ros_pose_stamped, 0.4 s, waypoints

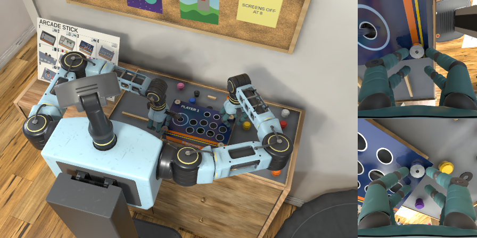R 462 -332 88, 0 0 -100, 46 -89 0, 27, tips 19 -22 131, 19 22 131, -19 21 131, -19 -21 131. L 358 -53 89, 0 0 -100, -97 23 0, 27, tips 19 21 131, 19 -22 131, -19 -21 130, -19 21 131. Base. Camera -392 -354 1227, 57 17 -81, 26 -96 -1
right_pose: {position: {x: 0.4624, y: -0.3316, z: 0.0885}, orientation: {x: -0.972, y: -0.235, z: -0.001, w: 0.001}}
right_gripper: {position: 0.0274}
right_thumb: {thumb_x: 0.0188, thumb_y: -0.0218, thumb_z: 0.1313}
right_index: {index_x: 0.0186, index_y: 0.0218, index_z: 0.1311}
right_middle: {middle_x: -0.0186, middle_y: 0.0214, middle_z: 0.1307}
right_ring: {ring_x: -0.0186, ring_y: -0.0212, ring_z: 0.1306}
left_pose: {position: {x: 0.3581, y: -0.0527, z: 0.0890}, orientation: {x: -0.621, y: 0.784, z: -0.002, w: 0.001}}
left_gripper: {position: 0.0273}
left_thumb: {thumb_x: 0.0191, thumb_y: 0.0214, thumb_z: 0.1309}
left_index: {index_x: 0.0186, index_y: -0.0221, index_z: 0.1305}
left_middle: {middle_x: -0.0186, middle_y: -0.0210, middle_z: 0.1304}
left_ring: {ring_x: -0.0186, ring_y: 0.0213, ring_z: 0.1306}
base: {forward: 0.0000, left: 0.0000, turn_left: 0.000}

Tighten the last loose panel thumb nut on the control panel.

right_pose: {position: {x: 0.4804, y: -0.3419, z: 0.0888}, orientation: {x: -0.683, y: -0.730, z: -0.001, w: -0.001}}
right_gripper: {position: 0.0271}
right_thumb: {thumb_x: 0.0188, thumb_y: -0.0217, thumb_z: 0.1315}
right_index: {index_x: 0.0186, index_y: 0.0214, index_z: 0.1310}
right_middle: {middle_x: -0.0186, middle_y: 0.0209, middle_z: 0.1306}
right_ring: {ring_x: -0.0186, ring_y: -0.0213, ring_z: 0.1307}
left_pose: {position: {x: 0.3393, y: -0.0585, z: 0.0890}, orientation: {x: -0.945, y: 0.328, z: 0.001, w: 0.000}}
left_gripper: {position: 0.0274}
left_thumb: {thumb_x: 0.0191, thumb_y: 0.0212, thumb_z: 0.1308}
left_index: {index_x: 0.0186, index_y: -0.0220, index_z: 0.1309}
left_middle: {middle_x: -0.0186, middle_y: -0.0219, middle_z: 0.1304}
left_ring: {ring_x: -0.0186, ring_y: 0.0210, ring_z: 0.1309}
base: {forward: -0.0001, left: -0.0001, turn_left: 0.000}
